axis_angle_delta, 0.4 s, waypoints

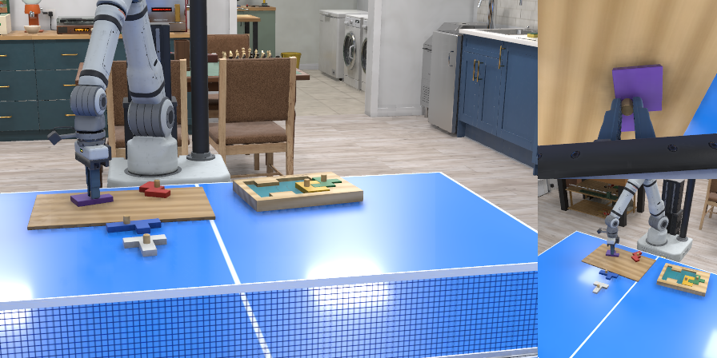R 427 -149 55, 0 0 -100, -93 -38 0, 13. Camera 2318 -30 581, -95 16 -26, 16 99 0

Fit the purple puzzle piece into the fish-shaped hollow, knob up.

position: 0.3 1.8 5.1; rotation: 0.07 0.04 1.00 5.7; gripper: 0.0
